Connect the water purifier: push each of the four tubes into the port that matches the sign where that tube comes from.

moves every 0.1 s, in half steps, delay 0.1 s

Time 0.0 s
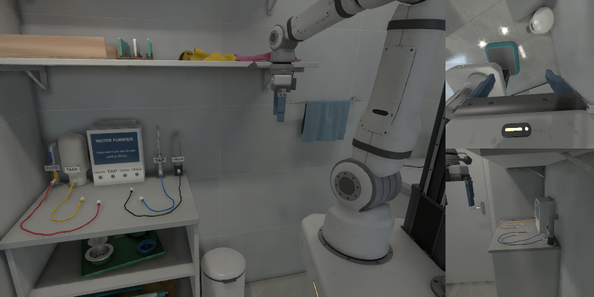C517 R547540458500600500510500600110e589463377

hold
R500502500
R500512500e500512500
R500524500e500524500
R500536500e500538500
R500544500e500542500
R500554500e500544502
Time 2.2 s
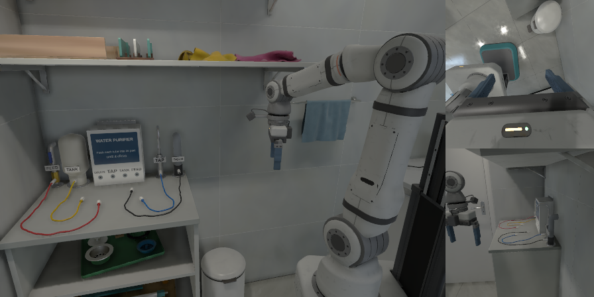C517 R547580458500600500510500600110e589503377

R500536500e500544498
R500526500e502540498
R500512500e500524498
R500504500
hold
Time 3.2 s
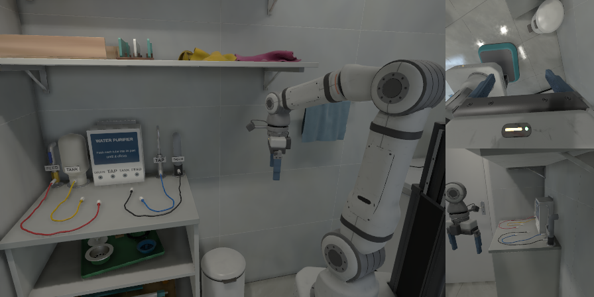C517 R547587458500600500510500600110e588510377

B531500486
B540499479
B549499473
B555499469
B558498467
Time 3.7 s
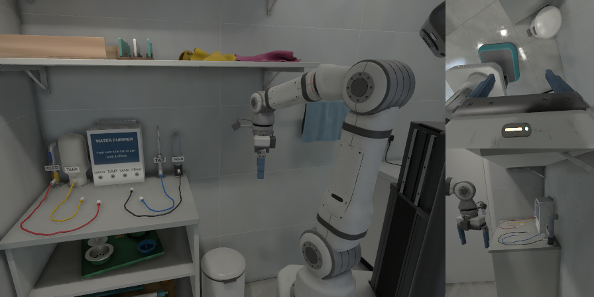C517 R529587463500600500514500599110e567510380

B557498465
B553498467
B547498470
R502500500 B538498474
B527497480
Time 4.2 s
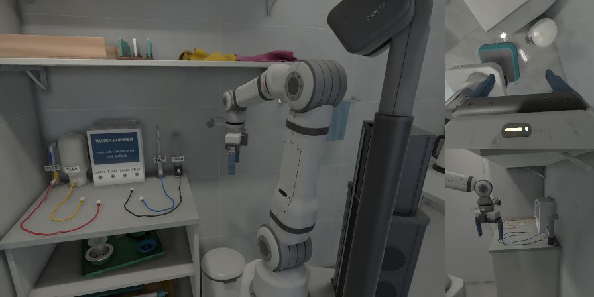C517 R510587470500600500522500598110e542510385

B515497488
hold
hold
hold
R498500500
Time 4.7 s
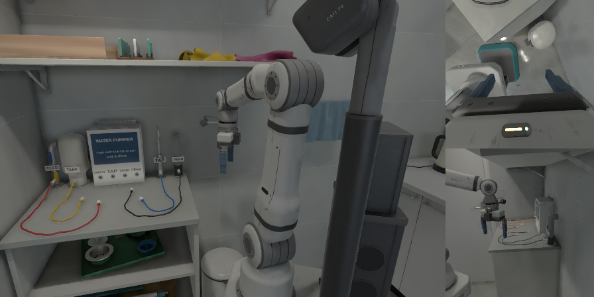C517 R508587472500600500524500597110e538510385

hold
hold
R488502500500502500460 B500500500
R474504499502504502460
R452510500503508504460
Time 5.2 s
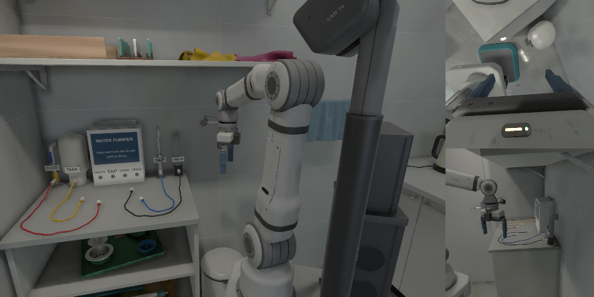C517 R506587471500600500525500597109e538510386

R432512497505514507460
R409516498507522511460
R395516499510528515460
R391516498512532518460
R393514498512532518460
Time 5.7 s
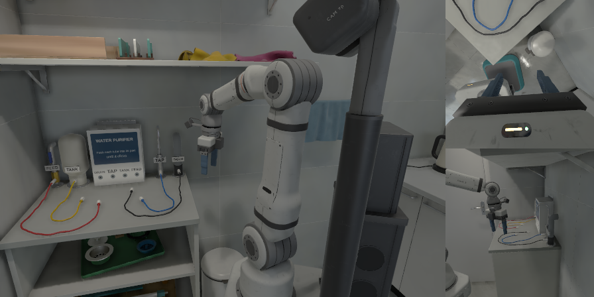C517 R486591471493599507541497591065e538509391

R395514501510534517468
R399512501512534518500
R399514501512534518500
R399514499512534518500
R395518501512534518500
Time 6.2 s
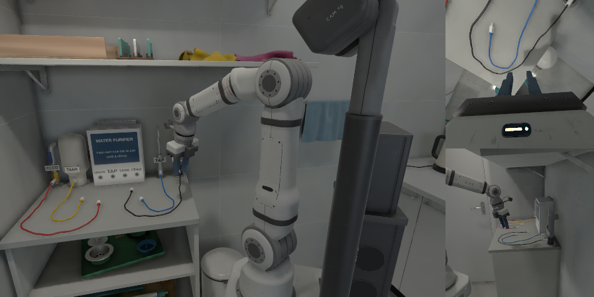C517 R458595471482596522568496573028e533509398

R393520500512532518500
R395522501510528517500
R405524500508524513500
R425522501507518509500
R446520499505510507500
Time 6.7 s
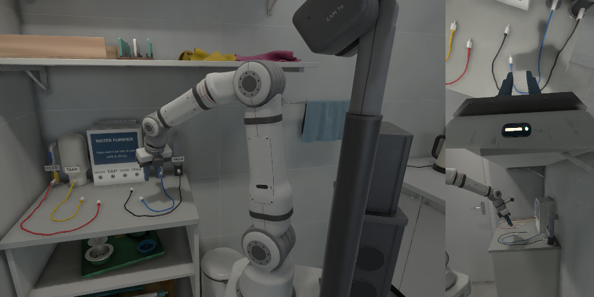C517 R435600471478592534583499556028e519511406

R466516500
R478512501
R488506500
hold
R500500500
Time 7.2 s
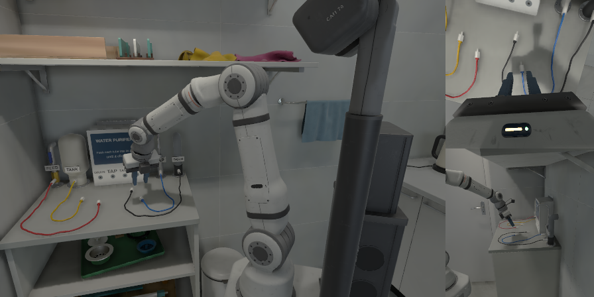C517 R428603471478591536584500554028e515512408

hold
hold
R500500500500502500500
hold
hold
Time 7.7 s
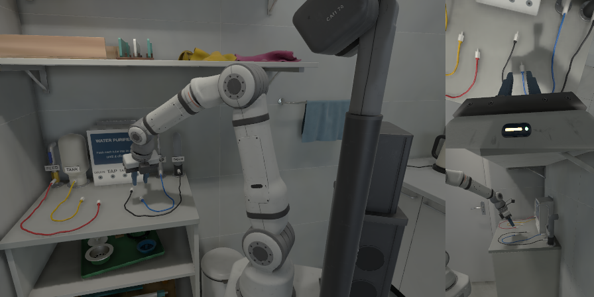C517 R428603471478591536585500553028e515512408

hold
R500506500
R500516502500498500500
R501532506
R501544510500498500500
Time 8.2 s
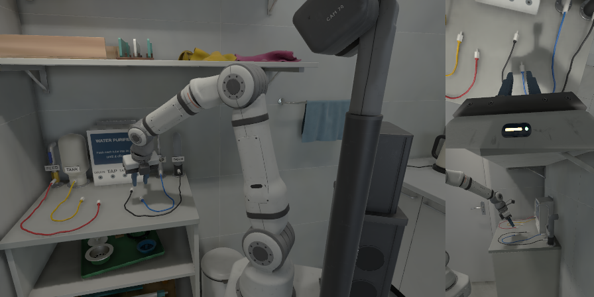C517 R428606472477591536584500554028e514512409

R500554512500498500500
R498556512
R498554512
R496550512
R495538507
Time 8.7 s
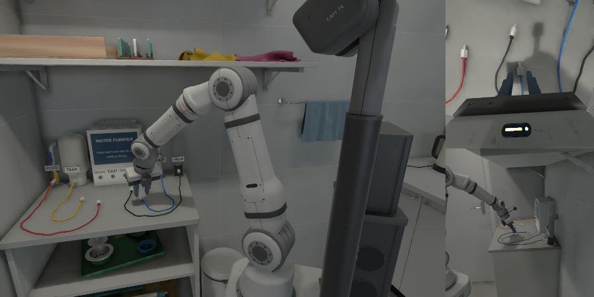C517 R428619475477591536584500555028e507514413

R497526506
R500514502500498500500
R500506502
hold
hold
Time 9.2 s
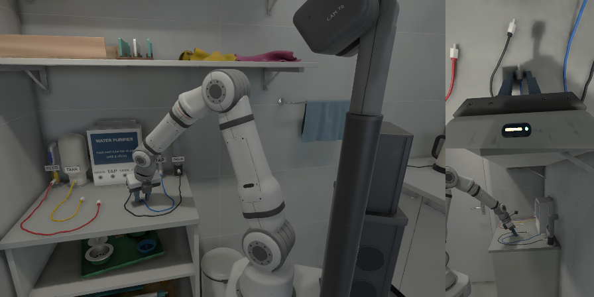C517 R427623475477591535583500555028e505515415

R500500498
R502498498500500500472
R502496496
hold
hold
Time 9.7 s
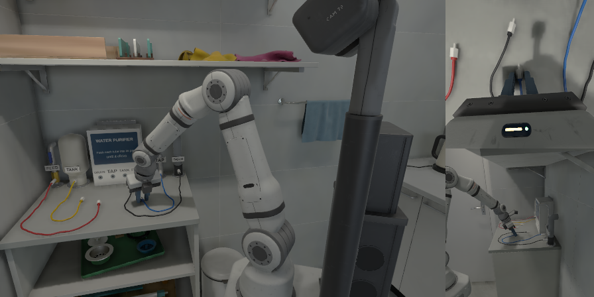C517 R428623475477591535583500555014e505515414

hold
hold
hold
hold
R498492504
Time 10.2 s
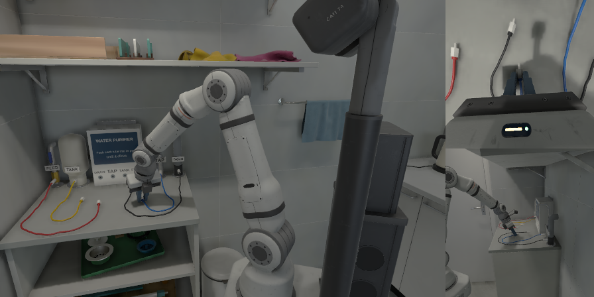C517 R428623475477591535583500555014e505515414

R493484509
R482472518500502500500
R469466524500504500500
R450466532500512500500
R435470536500520500500
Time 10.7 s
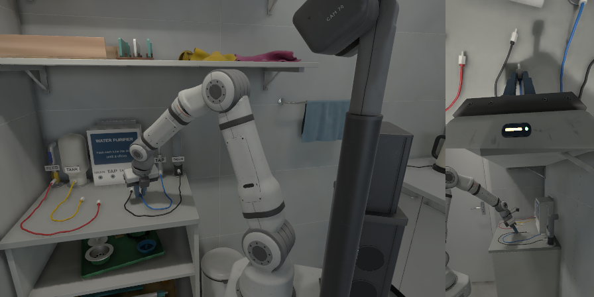C517 R422616480478591536585500552014e503516416

R424480539500526500500
R421488538500530500500
R421496538500530502500
R423500536502526500500
R433500532502518500500
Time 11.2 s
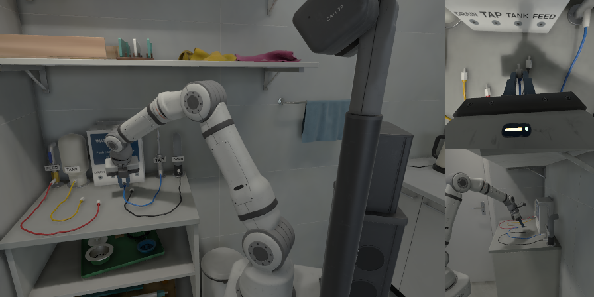C517 R404614489487591539595500532014e485526424

R446502527500512500500
R461502523500506502500
R471502521
R482500516
R491498511
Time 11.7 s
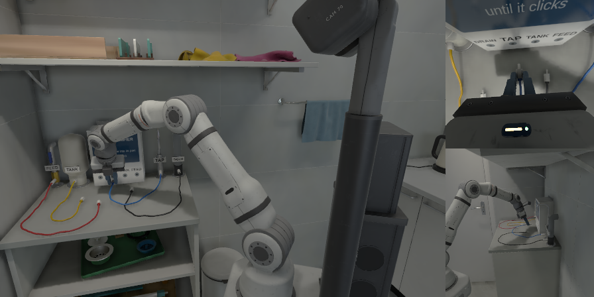C517 R393614495490591541597500525014e476533428

R497498506
hold
R500500502
hold
hold
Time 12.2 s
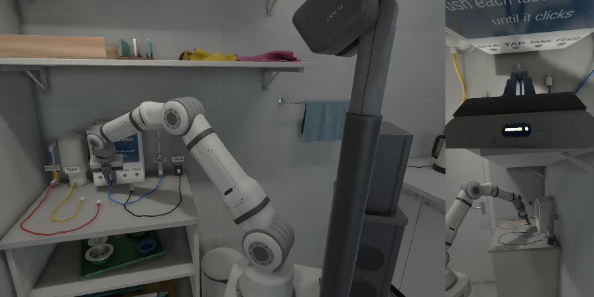C517 R392614496489591541597500525014e476534429

hold
R497500510
R492502519
R487502527500502500500
R487502527
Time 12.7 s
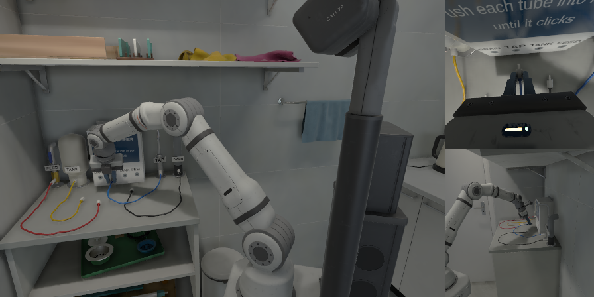C517 R391614499490591541597500525014e474536430

R491500525
R495500522
R496498516
R496500514
R496500514
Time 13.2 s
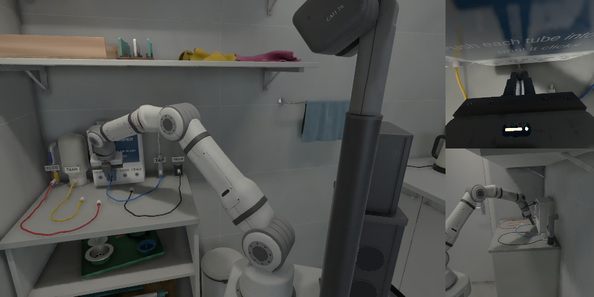C517 R389615504490591541597500524014e472539433

R496500516502500500500
R496500518
R495500522504500501500
R493500523
R492500529506500503500
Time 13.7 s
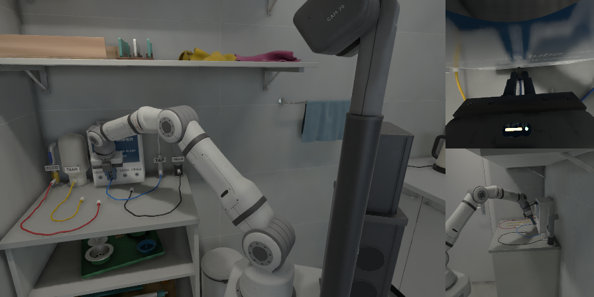C517 R388615506490591541597500524014e471541435

hold
hold
hold
R496500518
hold
